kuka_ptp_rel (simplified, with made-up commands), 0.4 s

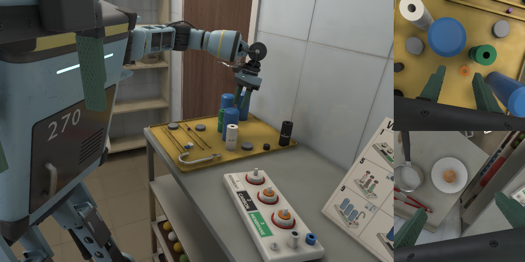R joints 15 134 31 119 140 -87 41, 320 -290 431, 0 0 -100, 0 100 0, 110. L joints 95 84 -85 79 -81 95 -142, 364 599 141, -19 -18 -96, -68 73 0, 44. Torso joints 473. Base. Camera 500 -466 536, -25 86 -44, 95 30 4

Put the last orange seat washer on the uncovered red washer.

R: PTP_REL {A1 0.42, A2 -0.10, A3 0.07, A4 -0.01, A5 0.10, A6 -0.26, A7 0.03}
L: PTP_REL {A1 -1.32, A2 -2.87, A3 -11.46, A4 -8.32, A5 3.79, A6 -10.96, A7 -7.57}
SET_torso({t1 -1.1})
